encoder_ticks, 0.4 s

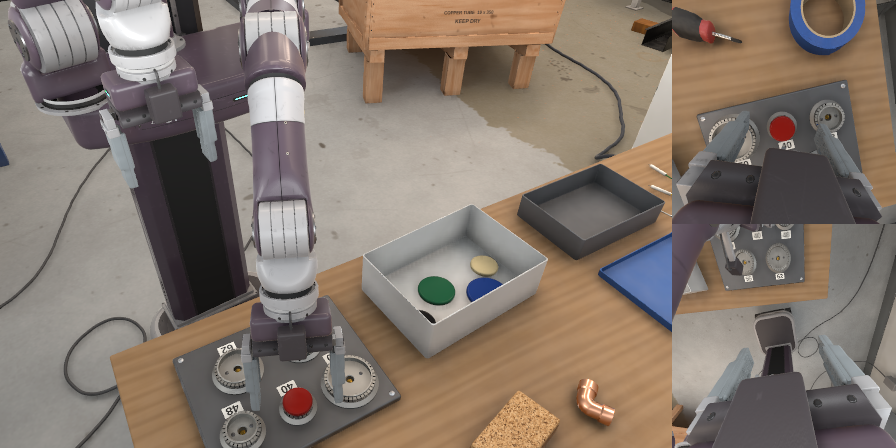R joints -8 12 1 118 0 48 8, 388 -144 286, 0 0 -100, 0 -100 0, 94. L joints -28 82 -3 42 0 38 0, 633 -116 57, 31 -16 -94, -47 -88 0, 94. Torso joints 758. Camera 973 -281 659, -63 42 -65, 56 83 0
1957,2186,2061,3393,2047,2600,2139,94,1729,2986,2009,2531,2047,2479,2047,94,758

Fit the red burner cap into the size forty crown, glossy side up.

1957,2185,2061,3394,2047,2599,2139,94,1729,2809,2050,2695,2047,2452,2048,94,758
